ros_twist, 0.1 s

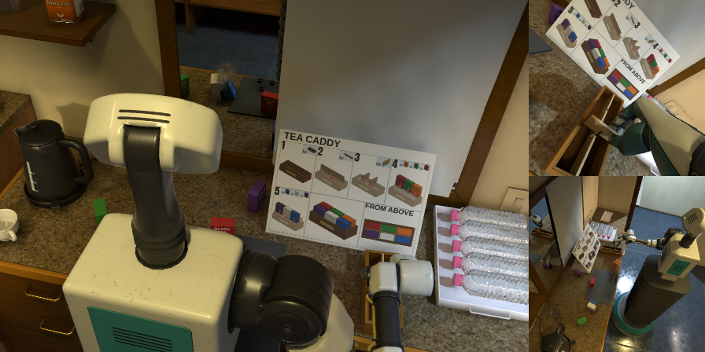R 430 -385 99, 6 -5 -100, 99 9 6, 0, tips 15 38 124, 23 53 126, 7 53 125, -10 43 55, -22 42 51. Base. Camera -457 -229 1230, 72 14 -68, 22 -97 3

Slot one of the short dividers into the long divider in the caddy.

twist: {linear: {x: 0.000, y: 0.002, z: -0.013}, angular: {x: 0.00, y: 0.00, z: 0.00}}
gripper: {position: 0.000}
thumb: {thumb_x: 0.000, thumb_y: 0.000, thumb_z: 0.000}
index: {index_x: 0.000, index_y: 0.000, index_z: 0.000}
middle: {middle_x: 0.000, middle_y: 0.000, middle_z: 0.000}
ring: {ring_x: 0.000, ring_y: 0.000, ring_z: 0.000}
little: {little_x: 0.000, little_y: 0.000, little_z: 0.000}
cmd_vel: {linear: {x: 0.000, y: 0.000}, angular: {z: 0.00}}
